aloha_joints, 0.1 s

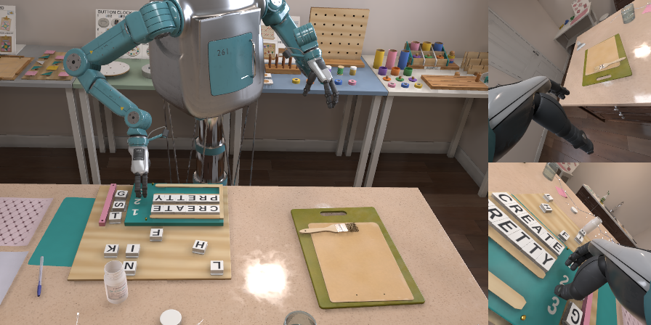R joints -55 35 10 126 -8 -52 71, 181 -422 70, 0 0 -100, 79 -61 0, 45, tips 15 17 125, 22 77 126, 4 77 125. L joints 24 31 -31 141 20 -111 46, 368 180 290, 0 0 -100, -100 0 0, 96, tips 15 12 123, 21 -106 124, 4 -106 125. Torso joints 552. Base. Camera 1261 -1027 960, -60 59 -54, 67 74 5
[0.423, 0.540, -0.533, 2.454, 0.340, -1.935, 0.806, 1.00, 0.015, 0.012, 0.123, 0.021, -0.106, 0.124, 0.004, -0.106, 0.125, -0.955, 0.616, 0.167, 2.207, -0.138, -0.912, 1.233, 0.47, 0.015, 0.017, 0.125, 0.022, 0.077, 0.126, 0.004, 0.077, 0.125, 0.552, 0.000, 0.000, 0.000]

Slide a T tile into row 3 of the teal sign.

[0.427, 0.538, -0.533, 2.455, 0.342, -1.940, 0.806, 1.00, 0.015, 0.012, 0.123, 0.021, -0.106, 0.124, 0.004, -0.106, 0.125, -1.004, 0.752, 0.282, 2.077, 0.020, -0.761, 1.228, 0.48, 0.015, 0.017, 0.125, 0.021, 0.077, 0.125, 0.004, 0.078, 0.125, 0.551, 0.000, 0.000, 0.000]
